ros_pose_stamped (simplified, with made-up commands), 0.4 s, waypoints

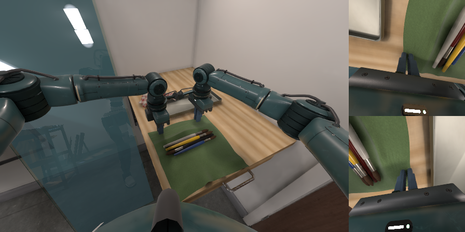R 560 -122 833, 0 0 -100, 92 38 0, 7. L 493 42 833, 0 0 -100, -93 -37 0, 7. Base. Head -2 42. Camera 112 -3 1250, 74 -3 -67, -4 -100 0
right_pose: {position: {x: 0.5597, y: -0.1222, z: 0.8332}, orientation: {x: -0.556, y: -0.831, z: 0.001, w: 0.002}}
right_gripper: {position: 0.0069}
left_pose: {position: {x: 0.4931, y: 0.0423, z: 0.8332}, orientation: {x: 0.829, y: -0.559, z: 0.001, w: 0.002}}
left_gripper: {position: 0.0066}
base: {forward: 0.0000, left: 0.0000, turn_left: 0.000}
head: {pan: -0.035, tilt: 0.731}

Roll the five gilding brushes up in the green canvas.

right_pose: {position: {x: 0.5601, y: -0.1223, z: 0.8288}, orientation: {x: -0.556, y: -0.831, z: 0.002, w: 0.002}}
right_gripper: {position: 0.0023}
left_pose: {position: {x: 0.4935, y: 0.0426, z: 0.8293}, orientation: {x: 0.829, y: -0.559, z: -0.001, w: 0.001}}
left_gripper: {position: 0.0059}
